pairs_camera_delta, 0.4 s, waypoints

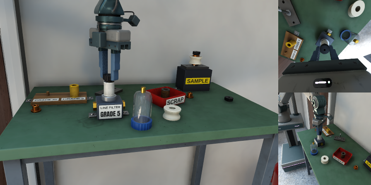R -82 -50 592, -5 95 31, 77 23 -60, 32. Camera 266, 5 -95 -32

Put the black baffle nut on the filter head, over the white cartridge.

position x=-1 y=+1 z=+1 rotation rx=+0.0 ry=+0.1 rz=+0.0 grip=+15
